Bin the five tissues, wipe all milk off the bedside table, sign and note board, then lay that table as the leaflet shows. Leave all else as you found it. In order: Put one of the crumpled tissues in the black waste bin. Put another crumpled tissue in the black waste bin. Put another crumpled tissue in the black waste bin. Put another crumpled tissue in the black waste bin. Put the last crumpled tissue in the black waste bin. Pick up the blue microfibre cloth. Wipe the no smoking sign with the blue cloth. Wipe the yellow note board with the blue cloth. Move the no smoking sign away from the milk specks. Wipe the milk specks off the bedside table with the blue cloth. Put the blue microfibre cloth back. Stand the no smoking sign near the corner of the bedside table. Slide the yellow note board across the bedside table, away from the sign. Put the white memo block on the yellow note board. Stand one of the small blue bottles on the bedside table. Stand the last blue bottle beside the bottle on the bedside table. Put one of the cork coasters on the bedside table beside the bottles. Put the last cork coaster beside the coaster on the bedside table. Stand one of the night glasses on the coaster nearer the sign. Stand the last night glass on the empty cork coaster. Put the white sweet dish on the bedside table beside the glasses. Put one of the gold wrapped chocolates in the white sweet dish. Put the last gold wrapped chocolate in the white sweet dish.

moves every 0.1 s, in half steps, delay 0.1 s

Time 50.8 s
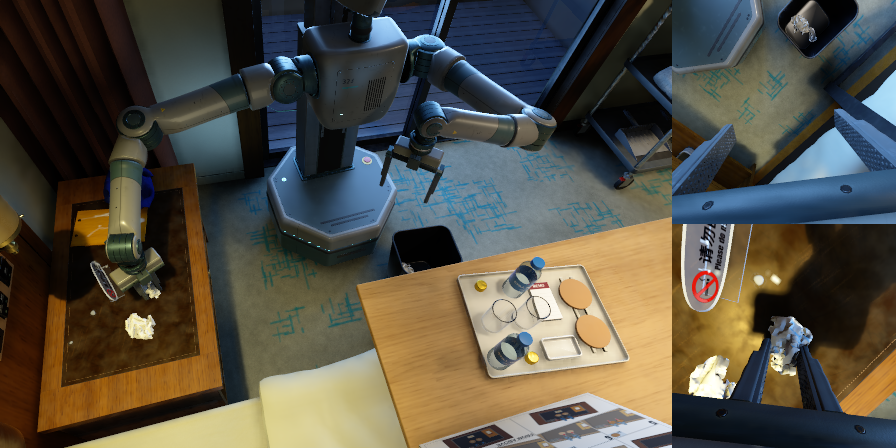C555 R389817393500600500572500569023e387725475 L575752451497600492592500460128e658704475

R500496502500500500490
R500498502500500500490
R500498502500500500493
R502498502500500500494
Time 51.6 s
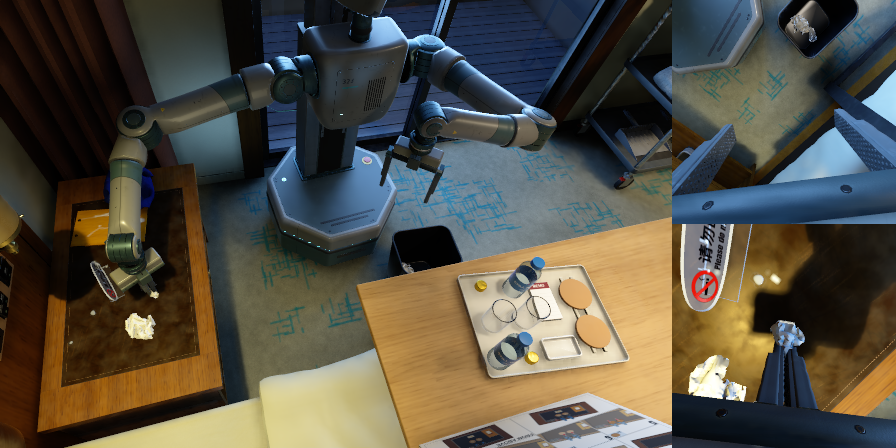C555 R389817393501600500572500569003e386724475 L575752451497600492592500460128e658704475

hold
R500470502
R503444505
R521418510498498500500
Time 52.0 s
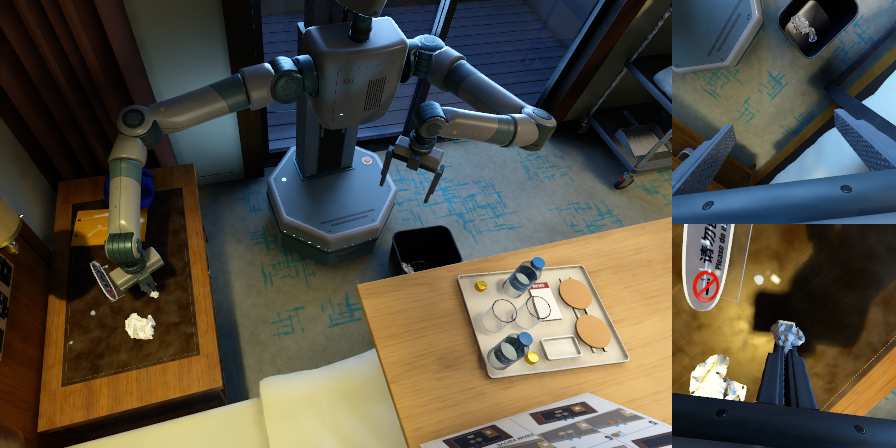C555 R389813393501600500572500569003e386722476 L575752451497600492592500460128e658704475

R545418520496494497500
R584448533495488493500
R618488547494482491500
R642522558494480489500
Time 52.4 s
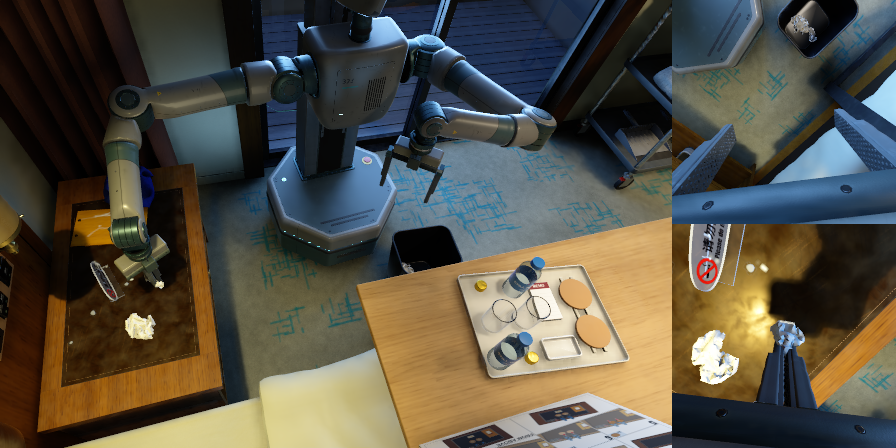C555 R401804397502600497568501573003e385707478 L575752451497600492592500460128e658704475

R652534559494478487500
R654538560494478487500
R654538560492478486500
R654538560492478486500
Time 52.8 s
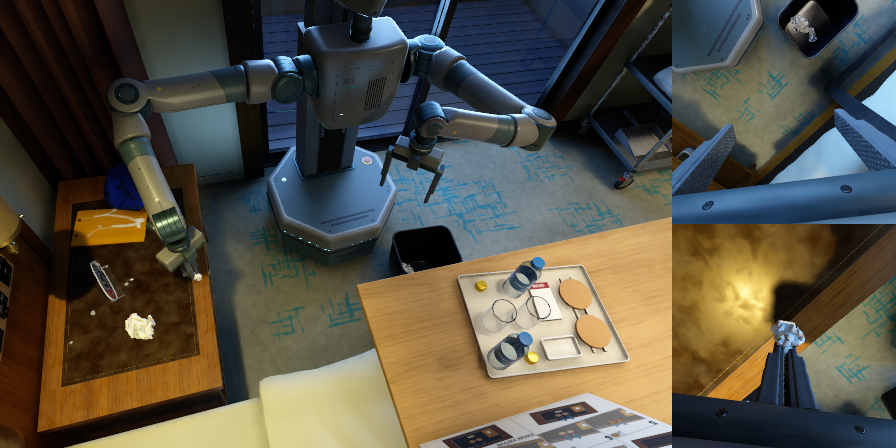C555 R427810406509599494558500581003e385706478 L575752451497600492592500460128e658704475

R654536562492478486500
R654536560494478487500
R654536560494478487500
R654536560494478487500
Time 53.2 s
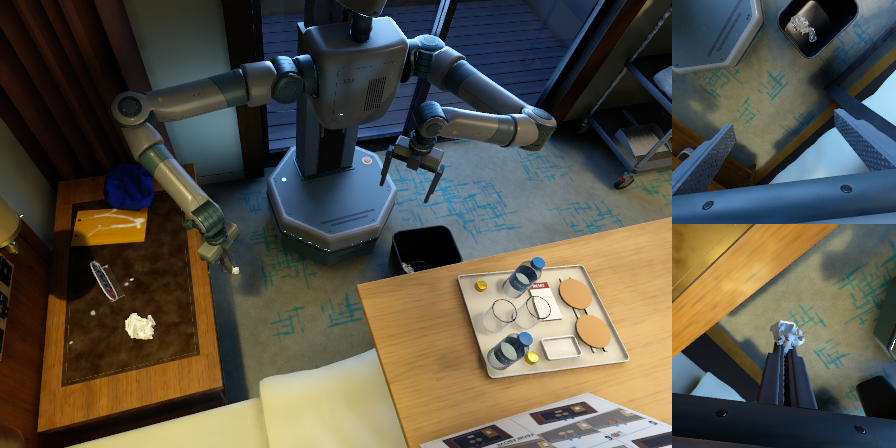C555 R453817416517598491547500588003e385719477 L575752451497600492592500460128e658704475

R654536560494478487500
R654536560495478485500
R654536560497478485500
R652536561497478485500
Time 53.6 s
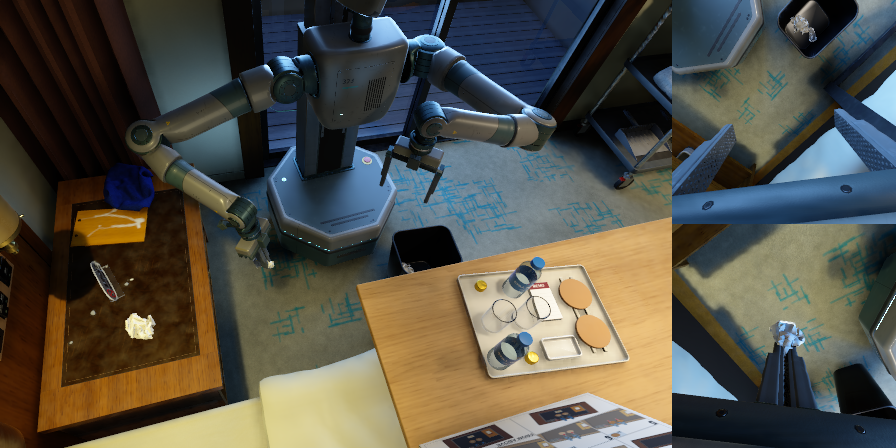C555 R477823424525596491536500593003e389736475 L575752451497600492592500460128e658704475

R652536561496478487500
R652534561496478487500
R654534562496480487500
R654534562496480487500
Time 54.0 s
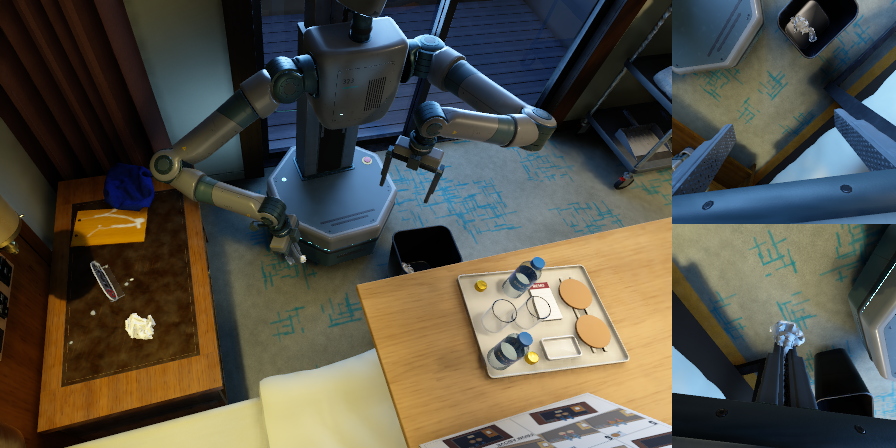C555 R506830435534594493523499597003e404766471 L575752451497600492592500460128e658704475

R652536561496478487500
R652536561498478487500
R652536561499478486500
R651534563500478486500
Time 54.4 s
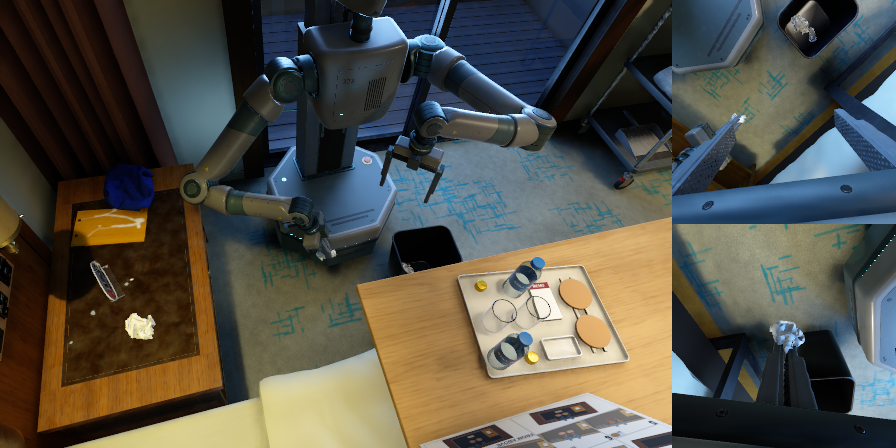C555 R533837444542591496510499599003e423785469 L575752451497600492592500460128e658704475

R651534563499478486500
R651534563500478486500
R651536565500480486500
R649534563500480486500
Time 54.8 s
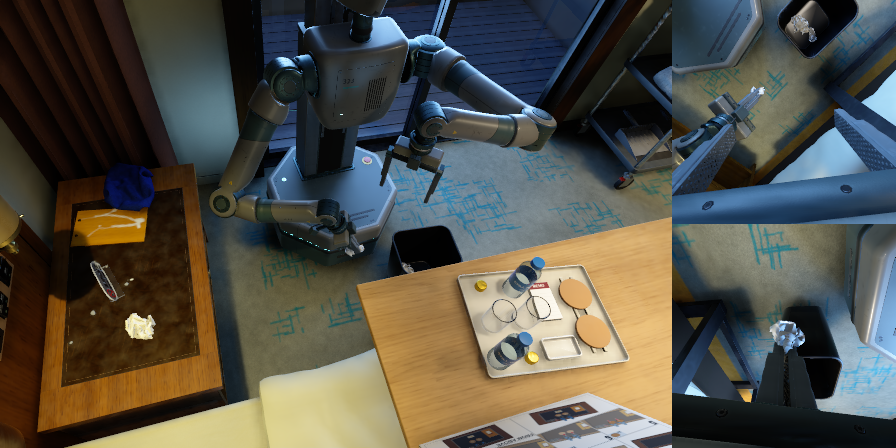C555 R556843453549587502498499600003e439795469 L575752451497600492592500460128e658704475

R649534563500478486500
R649534563500478486500
R649534565500478486500
R649534565502480486500e626532522
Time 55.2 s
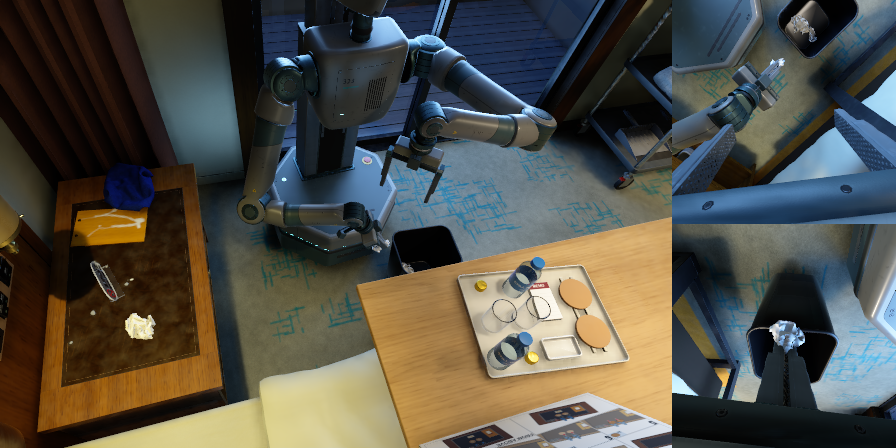C555 R586850464555583510484499599003e465806470 L575752451497600492592500460128e658704475

R647536563502480486500
R640546559502482488500
R629560553502484490500
R606574545501488492500
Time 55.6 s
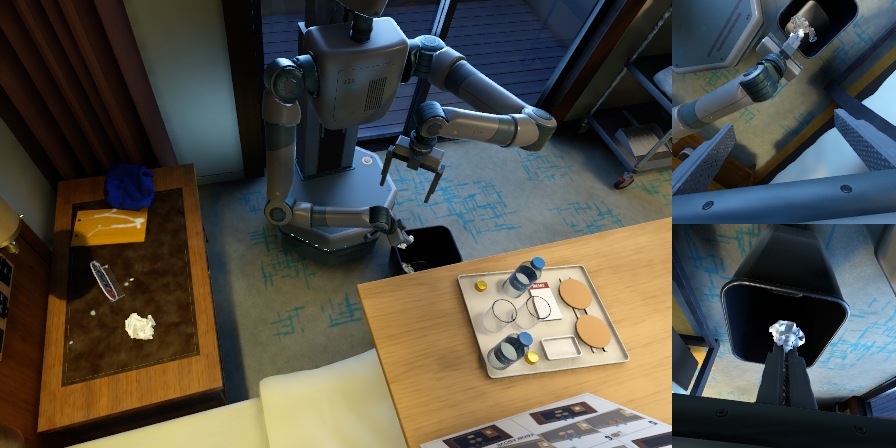C555 R611858474559578517473499596003e487809474 L575752451497600492592500460128e658704475

R580584532499492494500
R551580521
R530568513500498498540
R513542506500500500540
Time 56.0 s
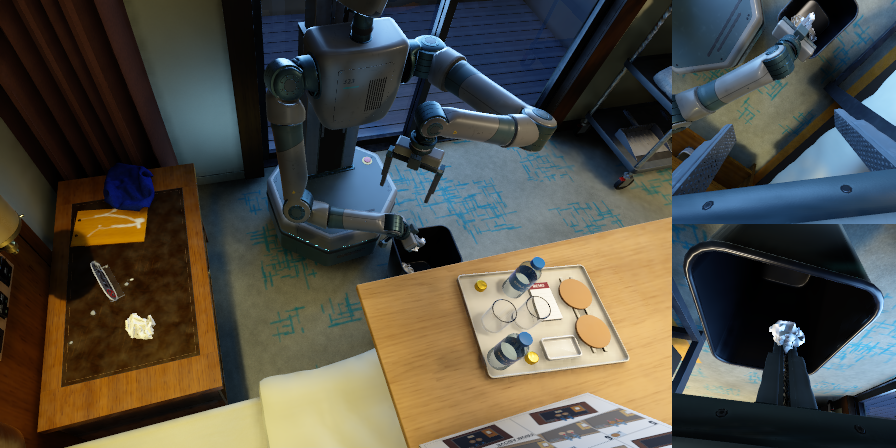C555 R622871479561577520469500595005e498810478 L575752451496600492592500460128e658704475

R504520501500500500540
R500504500500500500540
R500500500500500500540
R500498500500502500527
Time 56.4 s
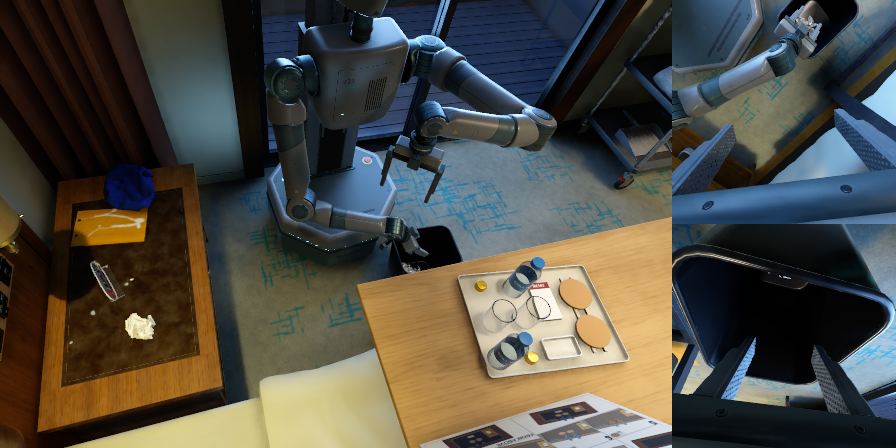C555 R623874479561577520468500595085e499810478 L575752451496600492592500460128e658704475

hold
hold
hold
hold
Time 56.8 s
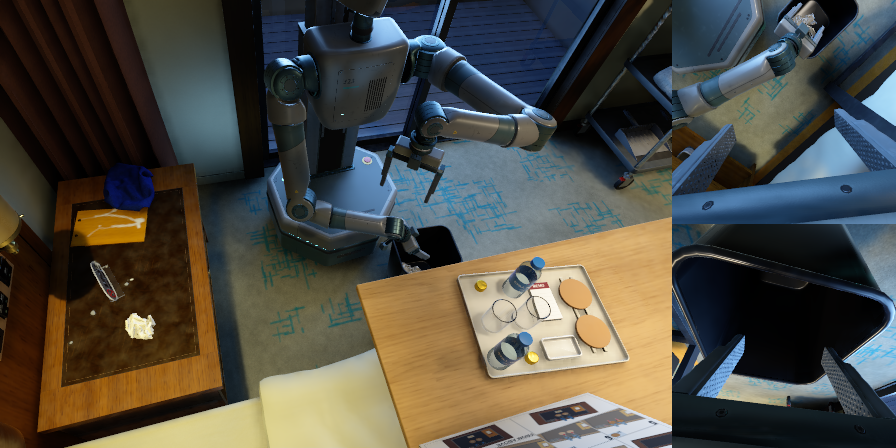C555 R623874479561577520469500595100e499810479 L575752451496600492592500460128e658704475

hold
R498498500
R498498498
hold
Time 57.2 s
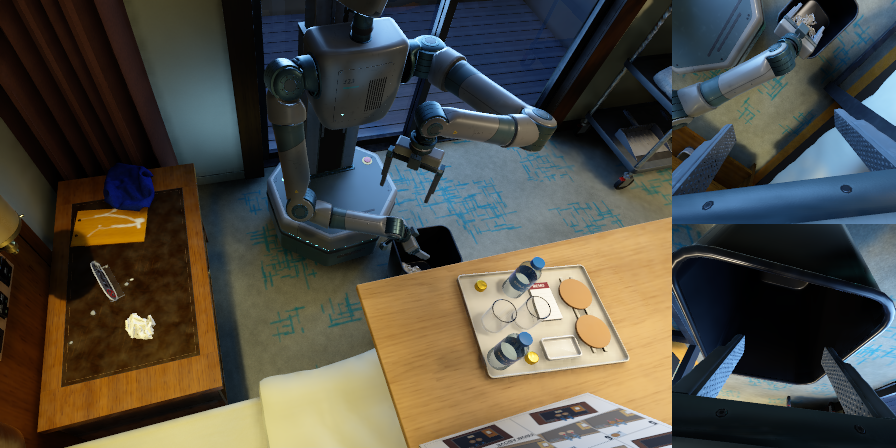C555 R623874479561577520469500595100e499810479 L575752451496600492592500460128e658704475

R498498498
hold
hold
hold
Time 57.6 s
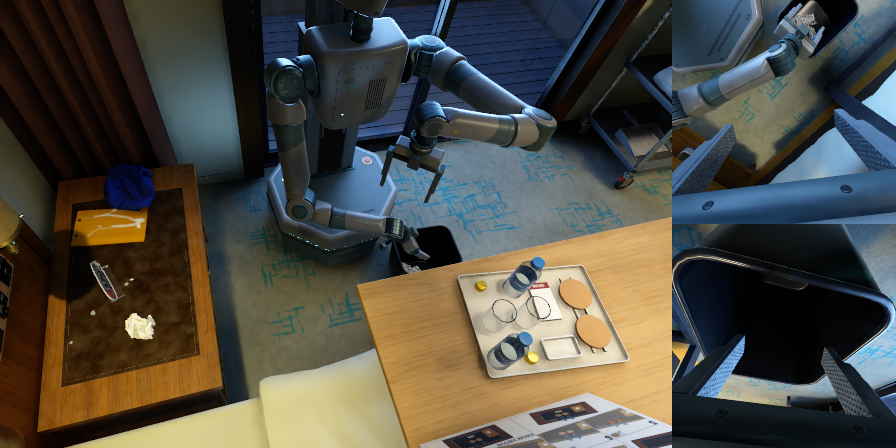C555 R623874478561577520469500595100e499810478 L575752451496600492592500460128e658704475

hold
R490476498
R481450495
R460420483500504500500
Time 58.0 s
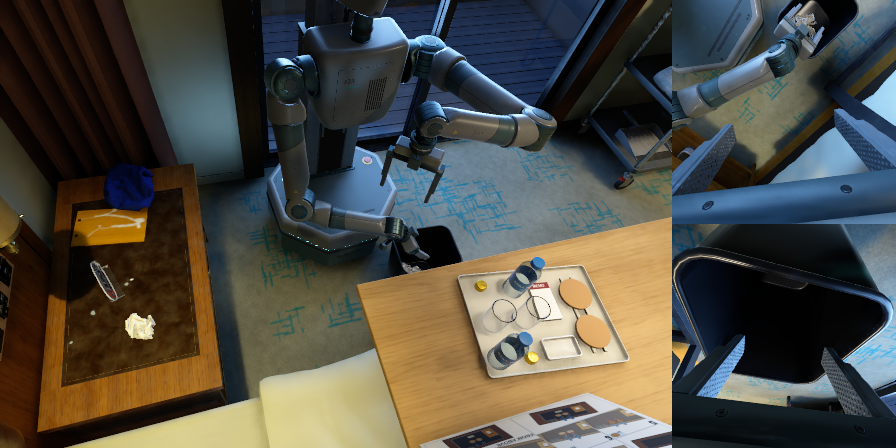C555 R622871478561577520469500595100e497810478 L575752451496600492592500460128e658704475

R442406473500508502500
R416408459499518504500
R394418447499528504503
R376436433501536506500
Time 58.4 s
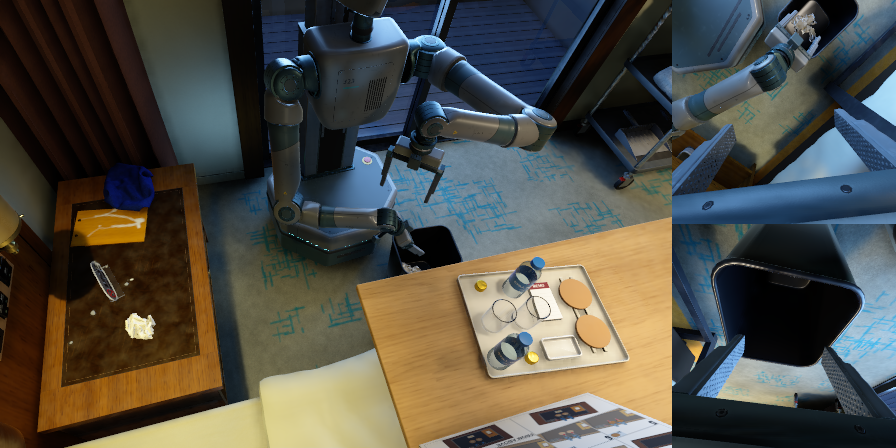C555 R609856472561578514478500598103e484810474 L575752451496600492592500460128e658704475

R365448427501540508500e382498512
R359458424501544508500
R357460422501544508500
R357462422501546508500
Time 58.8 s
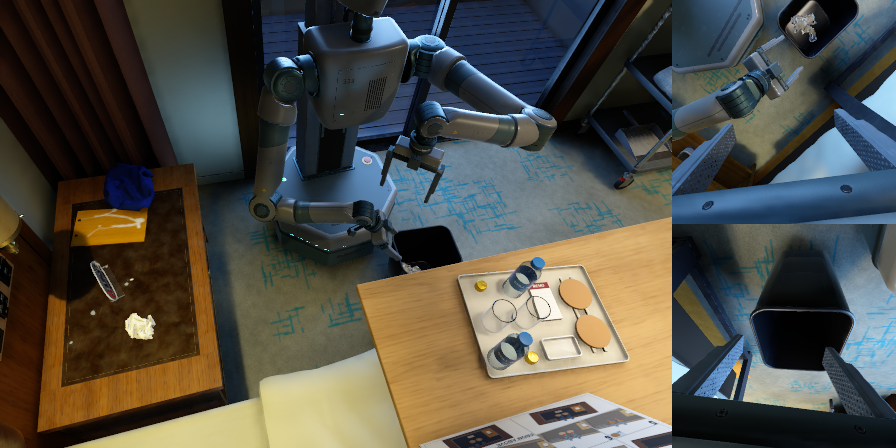C555 R588848461560580501500499600103e469809476 L575752451496600492592500460128e658704475

R357460422501544508503
R357462424501544508500
R357460422501544508500
R357460422503546509500
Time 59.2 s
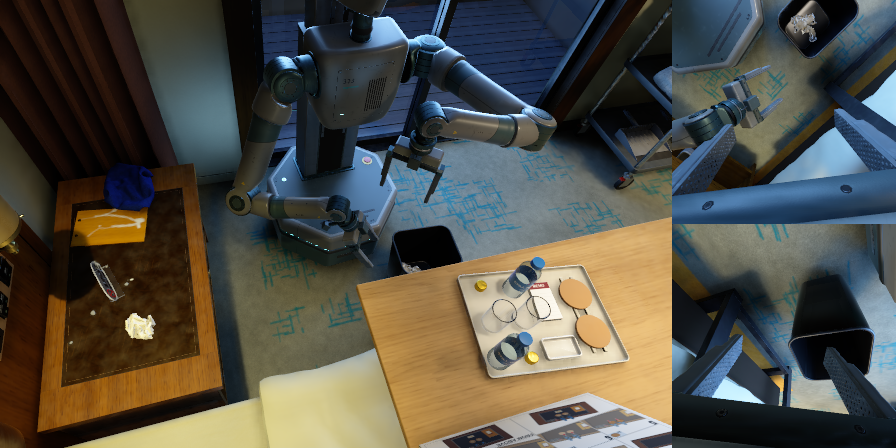C555 R560841447553583485529499596106e445804480 L575752451496600492592500460128e658704475

R355460424503546509503
R355460424503546509500
R355460426503544509500
R357460426505544509500
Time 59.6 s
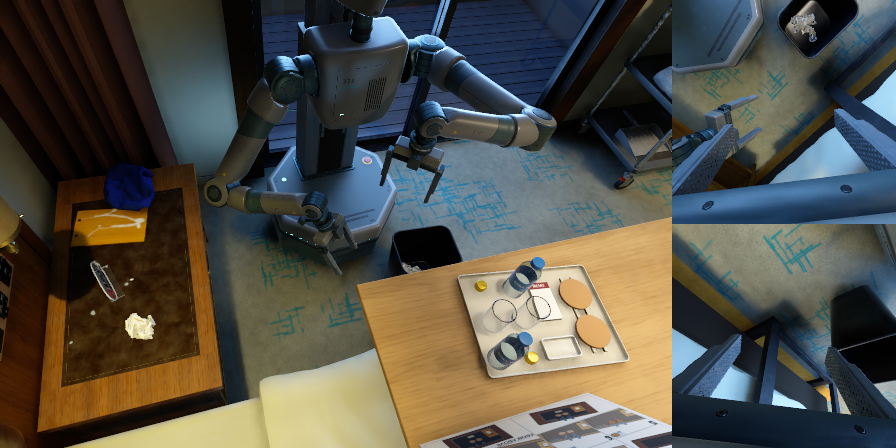C555 R535834434544586473554499584109e428796481 L575752451496600492592500460128e658704475

R357460426505544507503
R357460426505544507500
R356458428505544507500e426438505
R356458430505544507500
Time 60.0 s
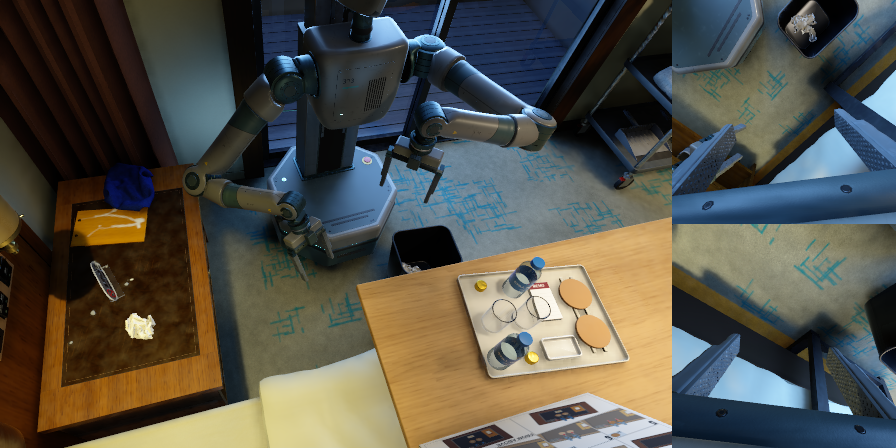C555 R510827422533588466574499568112e414785482 L575752451496600492592500460128e658704475

R356458430507546507500
R356458428507546505500
R356458430507544505500
R356458430505544505500
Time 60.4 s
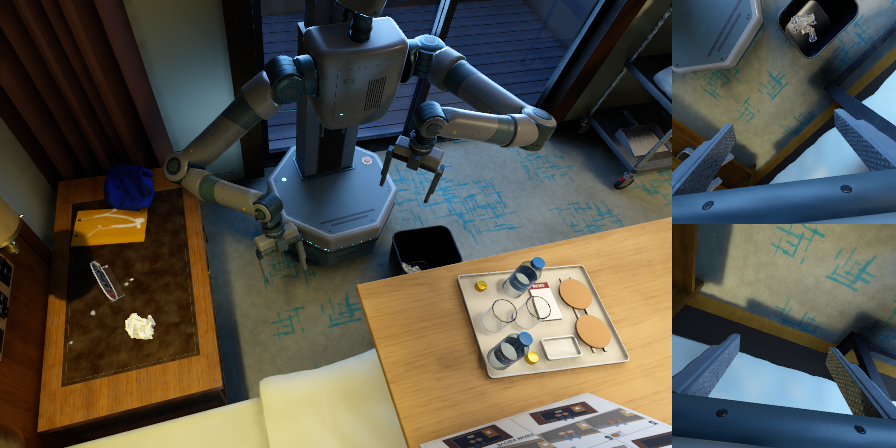C555 R484820411520591463589498546112e402773483 L575752451497600492592500460128e658704475

R356458432505544505500
R356458432508546503500e461440501
R356456430508544503500e470446497
R358456432508544503500
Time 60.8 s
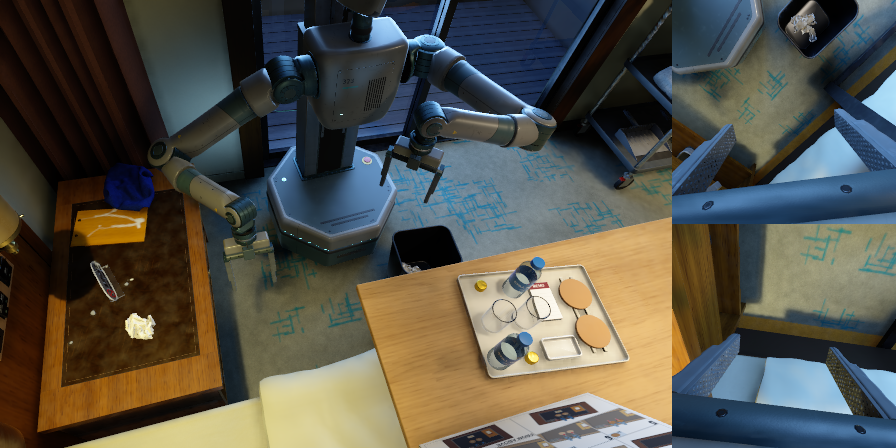C555 R462814401511592463597498524112e396763484 L575752451497600492592500460128e658704475

R358456432508544503500
R357458434508546503500
R356456432508546501500
R357456434506546501500
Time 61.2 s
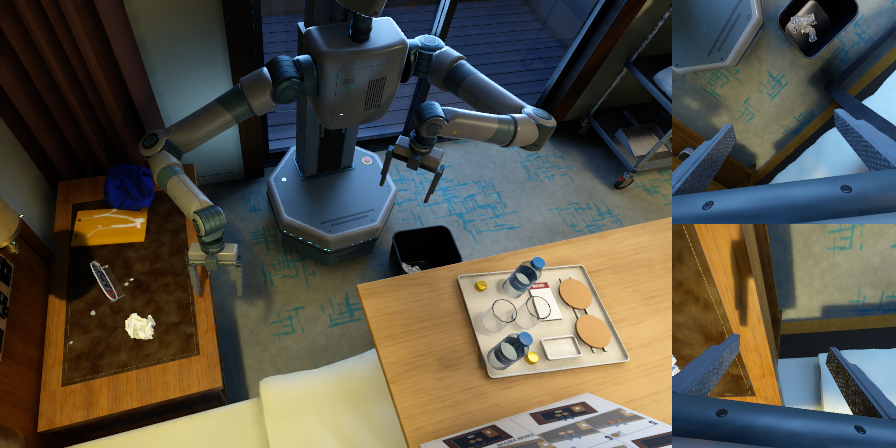C555 R434807388499595467600498494112e391753482 L575752451497600492592500460128e658704475

R357456434506544501500
R359456434506544501500
R359456434508544499500
R366458440508542499500
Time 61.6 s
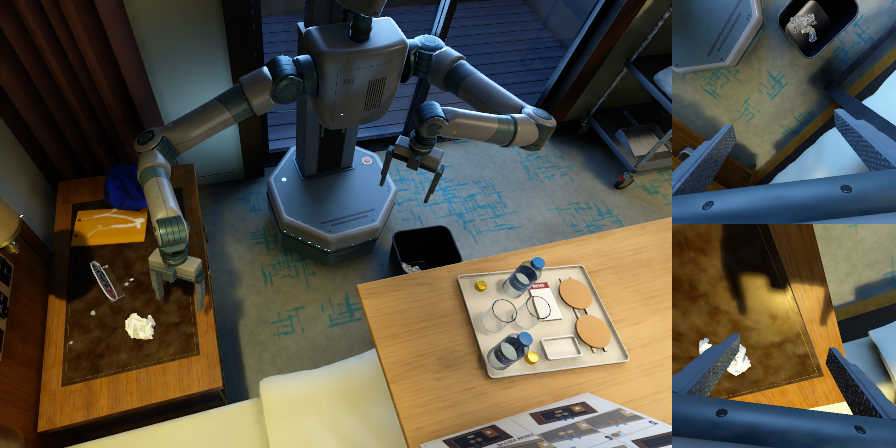C555 R409800377492596473595498468112e391747476 L575752451497600492592500460128e658704475

R378462446506538499500
R402470456504530501500
R428476469502522502500
R460486483502514502500
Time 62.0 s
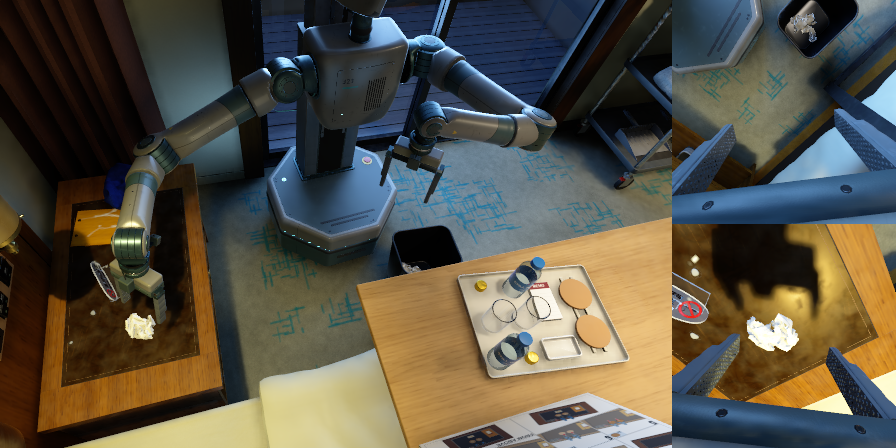C555 R391794369489597479587499450112e395744467 L575752451497600492592500460128e658704475

R483492493
hold
hold
hold
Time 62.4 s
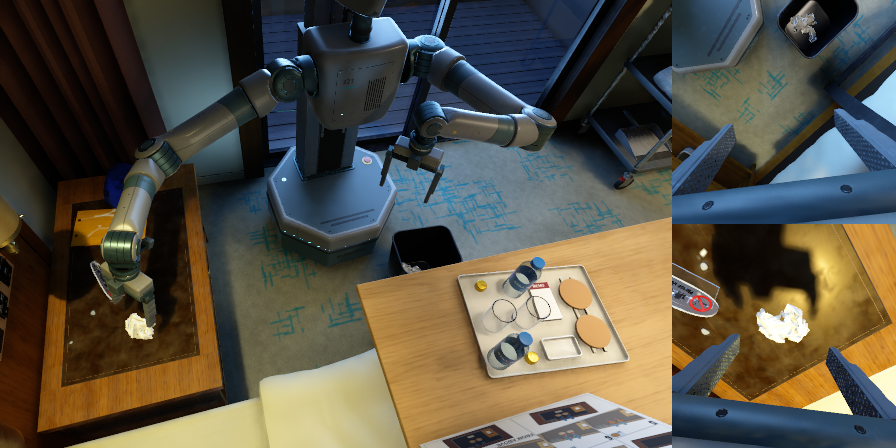C555 R388794368488597480585499447112e396743466 L575752451497600492592500460128e658704475

hold
hold
R504496503
hold
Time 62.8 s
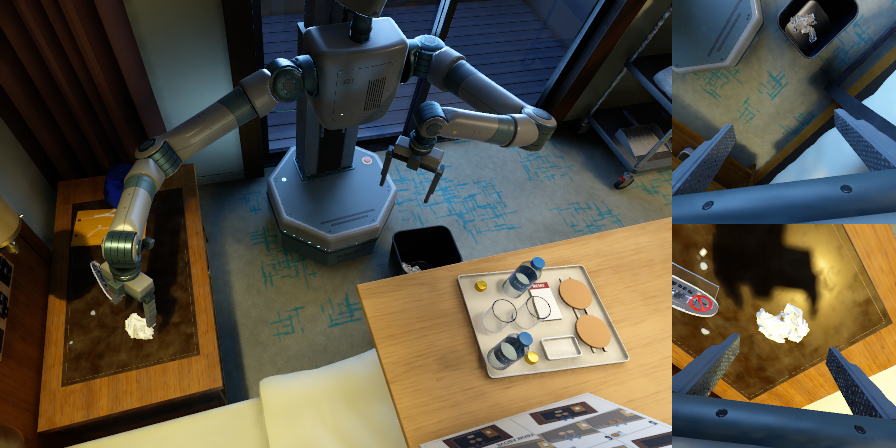C555 R388794368488597480585500447112e396743466 L575752451497600492592500460128e658704475

hold
hold
R498516502
R496540499500500502496
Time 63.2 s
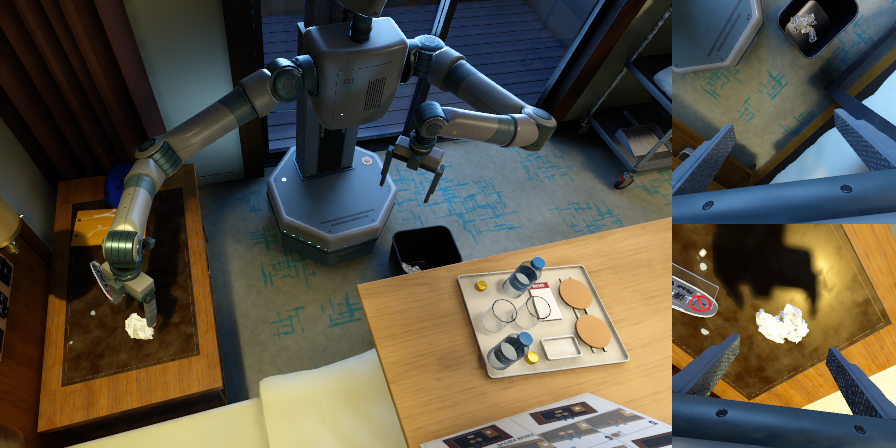C555 R389794368488597479585500447112e396744466 L575752451497600492592500460128e658704475

R494566497
R492578497
R492574497
R492566497
